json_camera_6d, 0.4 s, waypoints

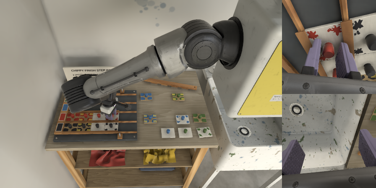R 561 9 963, -14 68 72, -95 10 -28, 94. L -160 111 1095, 0 67 74, -40 68 -62, 28. Base. Camera 1743, 0 -67 -74
{"right": {"position": [0.561, 0.009, 0.963], "rotation": [0.266, 0.725, -0.635, -0.954, 0.103, -0.282], "gripper": 0.094}, "left": {"position": [-0.160, 0.111, 1.095], "rotation": [0.918, 0.295, -0.263, -0.395, 0.678, -0.620], "gripper": 0.028}, "base": [0.000, 0.000, 0.000]}

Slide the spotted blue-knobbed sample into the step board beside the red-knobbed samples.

{"right": {"position": [0.561, 0.009, 0.963], "rotation": [0.266, 0.725, -0.635, -0.954, 0.103, -0.282], "gripper": 0.094}, "left": {"position": [-0.147, 0.103, 1.082], "rotation": [0.918, 0.296, -0.263, -0.396, 0.678, -0.619], "gripper": 0.060}, "base": [0.000, 0.000, 0.000]}
